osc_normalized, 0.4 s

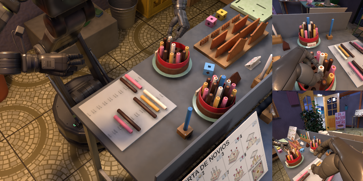R 411 -247 1157, -15 78 -61, 88 39 28, 24, tips 15 27 124, 23 66 126, 7 66 125, -10 40 66, -21 39 60. L 435 248 960, -5 -62 -78, -100 7 1, 3, tips 15 -34 123, 17 -58 125, 6 -45 63, -10 -43 56, -21 -39 53. Base. Camera 1104 -602 1932, -45 42 -79, 68 73 0

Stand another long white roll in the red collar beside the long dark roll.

[0.000, 0.000, 0.000, 0.000, 0.000, 0.000, 0.50, 0.000, 0.000, 0.000, 0.000, 0.000, 0.000, 0.000, 0.000, 0.000, 0.000, 0.000, 0.000, 0.000, 0.000, 0.000, 0.000, 0.000, 0.006, 0.000, 0.000, 0.000, 0.86, -0.004, 0.054, 0.009, -0.006, -0.051, 0.010, 0.000, 0.000, 0.000, 0.000, 0.000, 0.000, 0.000, 0.000, 0.000, 0.000, 0.000, 0.000]
